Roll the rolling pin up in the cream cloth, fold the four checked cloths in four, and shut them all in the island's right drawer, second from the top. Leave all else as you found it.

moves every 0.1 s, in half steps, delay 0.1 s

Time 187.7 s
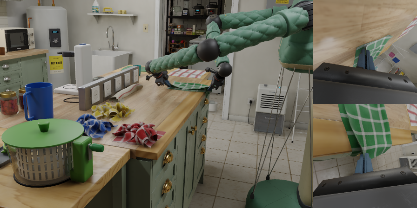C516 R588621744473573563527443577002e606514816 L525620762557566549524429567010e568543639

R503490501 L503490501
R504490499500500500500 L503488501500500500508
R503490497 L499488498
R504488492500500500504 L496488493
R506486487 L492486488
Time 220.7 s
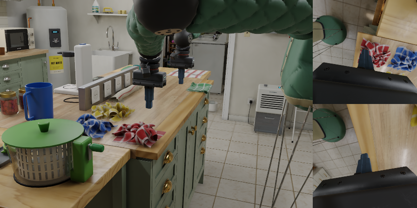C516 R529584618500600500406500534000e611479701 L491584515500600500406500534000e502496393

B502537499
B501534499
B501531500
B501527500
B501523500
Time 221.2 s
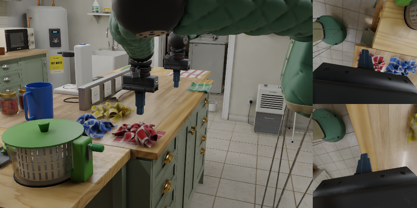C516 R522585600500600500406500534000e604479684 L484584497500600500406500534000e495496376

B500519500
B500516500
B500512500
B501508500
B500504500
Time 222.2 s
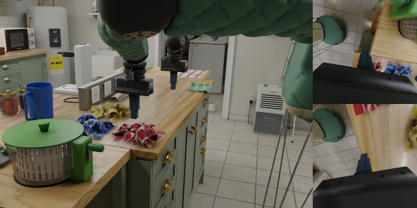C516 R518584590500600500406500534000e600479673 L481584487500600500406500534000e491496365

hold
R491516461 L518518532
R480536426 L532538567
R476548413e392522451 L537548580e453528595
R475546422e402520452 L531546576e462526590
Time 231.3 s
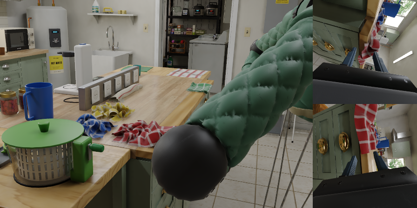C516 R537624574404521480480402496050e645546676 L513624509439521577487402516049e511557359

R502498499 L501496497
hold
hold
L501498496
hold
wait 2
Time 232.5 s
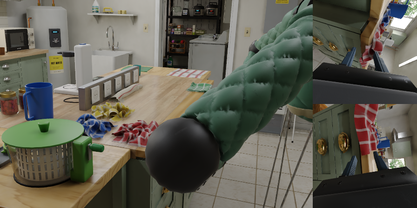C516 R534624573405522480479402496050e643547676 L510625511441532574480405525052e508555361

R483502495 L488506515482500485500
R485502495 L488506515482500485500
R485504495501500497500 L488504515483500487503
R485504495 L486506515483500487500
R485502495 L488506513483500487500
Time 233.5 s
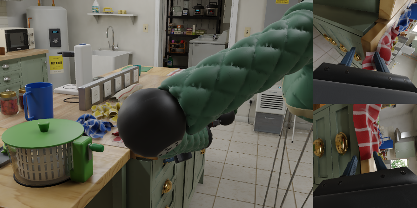C516 R526627572405525480475403495047e636549674 L505629517449557564464418545055e496546373

R489498498 L499506498
hold
L501500497
hold
hold
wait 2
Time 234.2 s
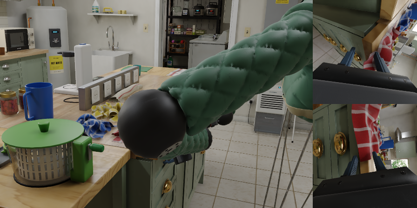C516 R524627572405526480475403495044e634549674 L505630517449557565465418545056e496547373

L504500494
L510500492
L512500492
L512500492500500500497
L511500490500500500497
R501496497502500499492 L510498492500500500488
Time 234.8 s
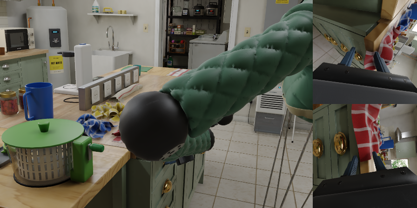C516 R524627572405526480475403495044e634549674 L507630515449557565465417544053e498547371

L507496495
R501496497500500500490 L502498499500500500489
R501494497 L497490503503500501500
R501494497500500500492 L499486503503500503490
R501494497 L499486503503500503500
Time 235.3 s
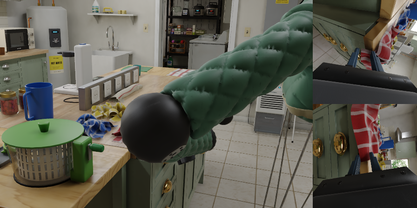C516 R524626572406526480475403495020e634548674 L507629516448555565466417543025e498548371

R503494497500500500490 L499488504505500502490
R504494499500500500490 L499488504505500502500
R504496499500500500496 L499488503503500503493
L499488503503500503500
R503500497500500500504 L499488503503500503500e496496506
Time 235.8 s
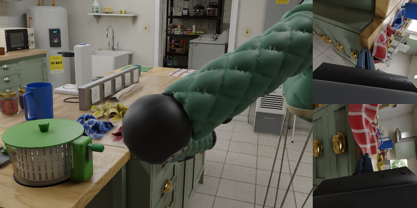C516 R524625572405525480475403495003e635548675 L507626517447552567468414541004e498548371

hold
hold
R502500499 L502498499
R502498499499500498495 L502496499503500501495
hold
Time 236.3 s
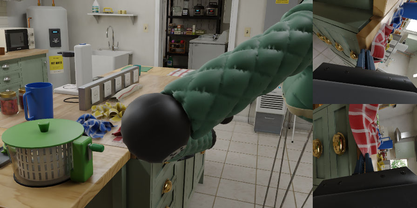C516 R524625572405525480475403495005e635548675 L506625518446550568469414540004e498548371

L501498497500500500500
hold
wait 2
R504504499501500497500
hold
R504500499495500493500 L501496497506500498500
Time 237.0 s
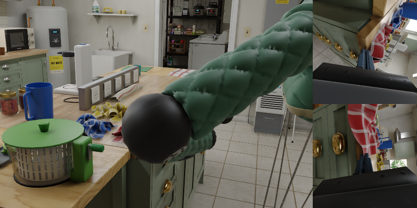C516 R524624571405525480476403494002e635548675 L506625517446550568469413539002e498548371

R504496499486502486500 L501492497513496493500
R504488501483502481500 L501484496519494489500
R505480502483504481500 L501476496521494488500
R504472501481504481500 L498472494523494488500
R506466498479502482500 L499468496524494489500e515502478
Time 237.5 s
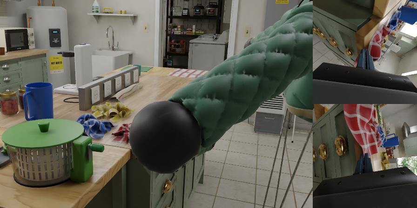C516 R525621572409535478462408509002e637543677 L506621517447544573460412524002e503550365

R501458502482502479500 L496462495516496486500
R498452505484500474500e489440517 L494456496503498478500
R492444507487500470500 L489446498494500470500
R488432508489500468500e486428515 L483434500489500470500
R484424510489498470500e496436512 L481424500489502470500
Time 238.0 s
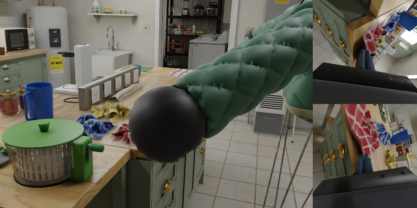C516 R524610574418550473444420520002e637531680 L504610516454550573444420520002e502542361

R482420510488498472500e501448508 L479418501489502470500
R481420511488500472500e496452508 L477418502490502472500
R480424509489500470500e487456507 L478422504490500472500
R481424511489498470500e484458503 L479424505489500470500e479406512
R481430511490500472500e482458502 L479426505490500472500e482420510
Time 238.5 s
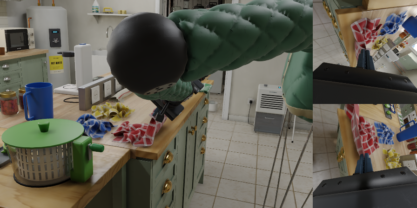C516 R518588577435568466424441527002e638515683 L497588518472568568424441527002e494511362

R481430511491500474500 L479428507491500474500
R482434510491500474500 L480434509491500474500
R483434512490500472500 L481436511489500474500
R483436512491502474500 L482436510489500474500
R483434512493502473500 L483434512489500474500
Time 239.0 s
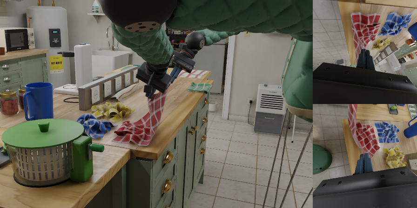C516 R512571581453578460413463532002e633503683 L491571521489578561413463531002e491489367

R483432512493500473500 L483432512489500474500
R484430510491500475500 L485432512489500474500
R486430507493500479500e466470495 L486430509493500479500e495458523
R486426507496500482500 L488426508494500483500e495468523
R486424509498500484500 L488424508493500487500e495474521
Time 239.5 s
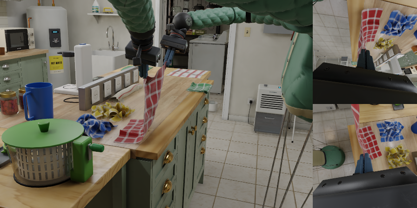C516 R507553585469584455407484533002e627495682 L486553524505584554407484534002e490475372

R488424508499500485500 L488426508492500488500e492482524
R486424509497500486500 L486424509493500487500e492480526
R486422507497500486500 L486422509493498486500
R488422508497500486500 L488422508493500487500
R492430507498500488500 L494432506494500489500
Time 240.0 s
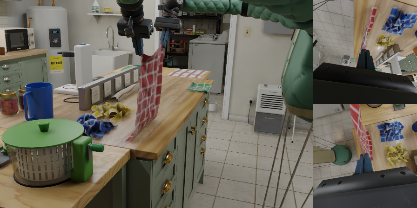C516 R504535587479586454406495534002e623489681 L483535527514586549406496534002e490469375

R496460501 L497460503e494490519
R501484496
R503496497 L502498495499500498500
hold
hold
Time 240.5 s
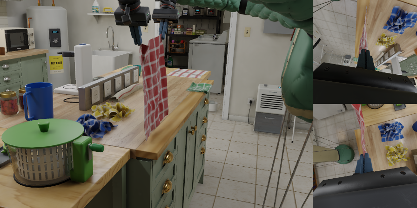C516 R503528588483587453406499534002e621486680 L482528528517587547406500534002e490466377

R501498496499500498500
hold
L501500497
hold
hold
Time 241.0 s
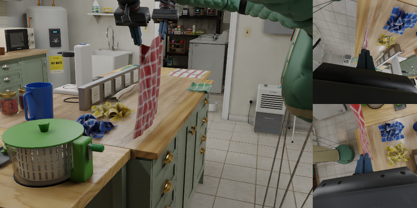C516 R503528588483586453406500534002e620486680 L481529528517587547406500534002e490466377

hold
hold
hold
hold
hold
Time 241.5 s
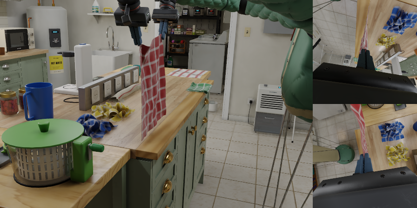C516 R503528588483586453406500534002e620486680 L482529528517587547406500534002e490466377

hold
hold
hold
hold
hold
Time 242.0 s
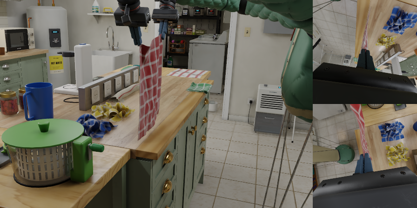C516 R503528588483586453406500534002e620486680 L482529528517587547406500534002e490466377

hold
hold
hold
hold
hold
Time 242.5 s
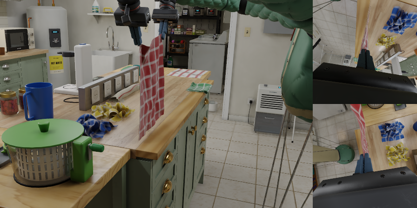C516 R503528588483586453406500534002e620486680 L482529528517587547406500534002e490466377

hold
hold
hold
hold
hold
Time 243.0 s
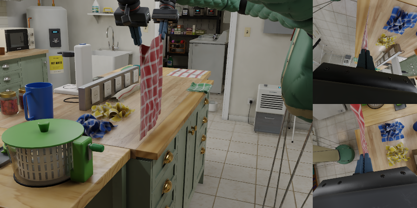C516 R503528588483586453406500534002e620486680 L482529528517587547406500534002e490466377

hold
hold
hold
hold
hold
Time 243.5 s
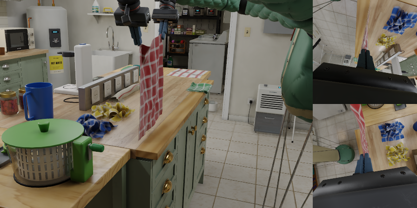C516 R503528588483586453406500534002e620486680 L482529528517587547406500534002e490466377

hold
hold
hold
hold
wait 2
R503496497502502499500 L502488493498500501500
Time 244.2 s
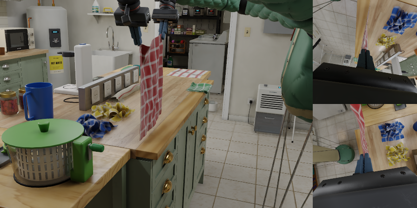C516 R503528588483586453406500534002e620486680 L482529528517587547406500534002e490466377

R501496497504502499500 L500476489496500501500
R501494497506500498500 L498470488496500501500
L498472488496500501500
R503494497504500499500 L499482492
R503496497502500499500
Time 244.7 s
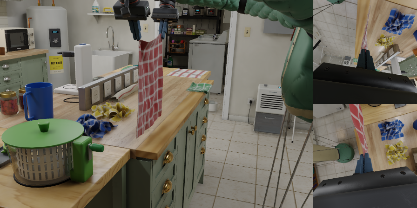C516 R503528588484588456406500534002e619485680 L481523526516588545406500534002e491463376

hold
L503498497
hold
hold
R502496495e486494496 L503496497
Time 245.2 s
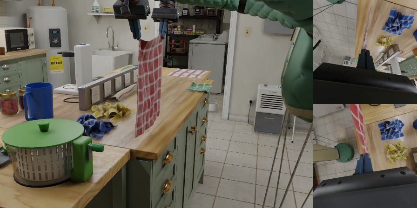C516 R503528588484588456406500534002e619485680 L481523526516588544406500534002e491463376

hold
L503496497
hold
hold
hold
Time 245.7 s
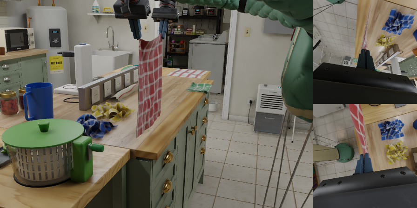C516 R503528588484588456406500534002e619484680 L481523526516588544406500534002e491463376

hold
B500498500
B500494500
B500490500
L504496501 B499486500
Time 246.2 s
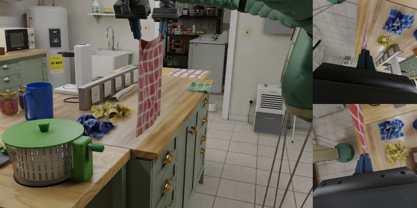C516 R503528589484588456406500534002e620484681 L481523527516588545406500534002e491463377

B499482500
B499477500
B500473500
R503498501 B499470500
B499466500
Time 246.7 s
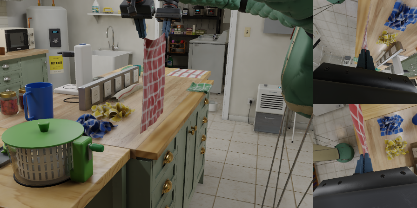C516 R508528600484588456406500534002e623484691 L486523538516588545406500534002e495463387

B499462500
B499459500
B498455500
B498454500
B499450499
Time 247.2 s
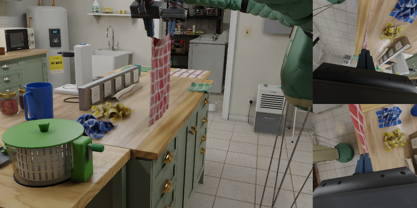C516 R516528622484588456406500534002e632484714 L494523560516588545406500534002e505463410

B499447499
B498446500
B498445500
B498442500
B498440500
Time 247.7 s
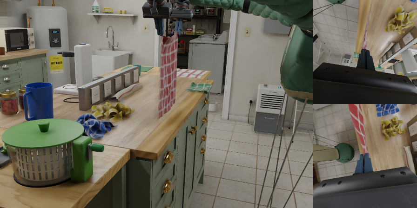C516 R527528649484588456406500534002e643484741 L505523587516588545406500534002e515463438

B498440500
B498439499
B498438499
B498440500
B498437500
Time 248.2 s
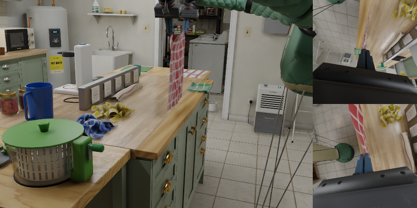C516 R537528677484588456406500534002e652484765 L515523615516588544406500534002e524463461

B498439500
B499441499
B499441499
L500498494500500500500 B498441500
B498444500
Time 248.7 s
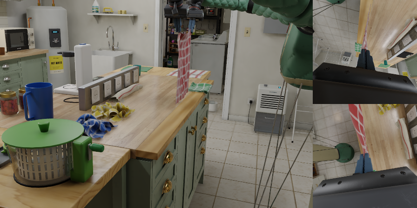C516 R549528706484588456406500534002e664484795 L527523644516588544406500534002e535463492

B498446500
B498448500
B498451500
B499454500
B499455500
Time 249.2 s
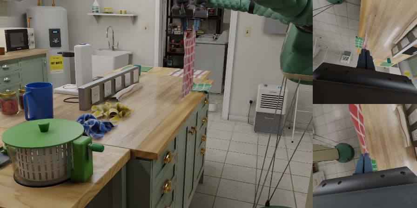C516 R559528732484588456406500534002e674484821 L537523670516588544406500534002e546463518

B499459500
B499464499
B499465499
B499469500
B499473501
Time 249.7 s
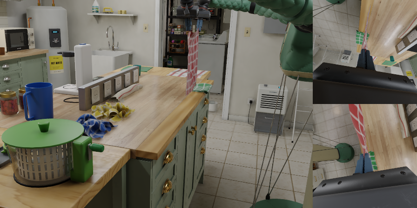C516 R566528751484588456406500534002e682484841 L544523689516588544406500534002e553463537

B499478500
B499482500
B500486500
B500491500
B500495500
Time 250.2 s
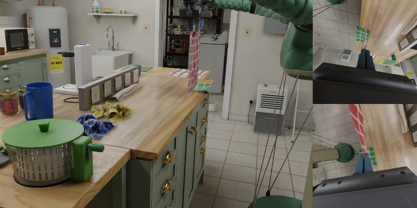C516 R570528761484588456406500534002e686484852 L548523699516588544406500534002e558463548

hold
hold
hold
hold
hold
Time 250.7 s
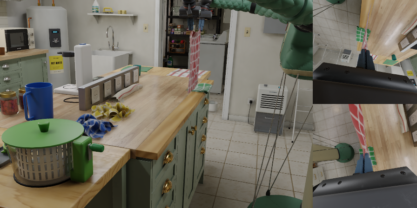C516 R570528761484588456406500534002e687484852 L548523699516588544406500534002e558463549

hold
hold
R505496460500512500500 L474496475500512500500
R507496423500524500500 L445496452500524500500
R508494402500530500500e450478484 L430494440502530499500e495538487
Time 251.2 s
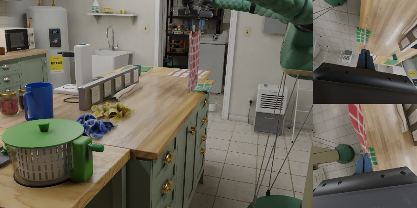C516 R571528756481588457408500540002e686484852 L545523696518588543408500539002e558464548

R504494405500532500500e447474483 L434496441500532500500e494528500
R505494413500530500500e444474480 L440494449500530500500e490524508
R508496416500530500500e439474477 L442496457500530500500e488524513
R506496421500530500500e433472473 L446496462498530501500
R504498422500530500500e430470470 L447496466498532501500
